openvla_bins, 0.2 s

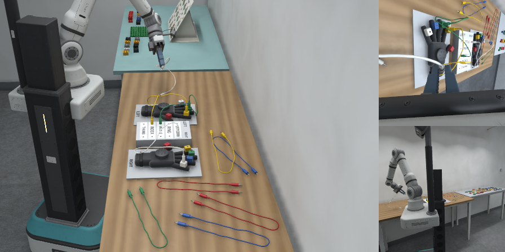R -129 -294 2171, 21 95 -22, 16 -26 -95, 10. Base. Camera 1051, 1 -86 -51

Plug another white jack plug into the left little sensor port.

138 129 119 143 183 123 0 128 128 128
